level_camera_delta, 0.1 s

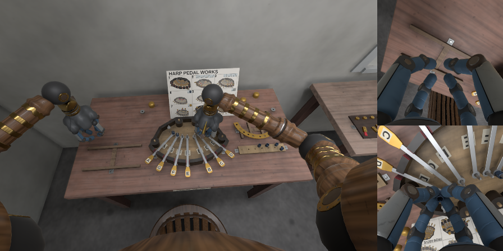R 92 783 447, 0 100 -1, -47 1 88, 12, tips 0 -16 179, 16 0 179, 0 16 179, -16 -1 179. L -459 737 413, 0 100 0, 22 0 98, 27, tips 0 23 179, 23 0 179, 0 -23 178, -24 0 179. Base. Head -4 58. Camera 934, 0 85 53, 100 0 0

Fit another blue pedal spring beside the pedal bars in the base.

R447494506500497501488t500504498i494499497m501492496r506500497 L500500500500500500501t500499500i500500499m500500500r501500500 B500500500
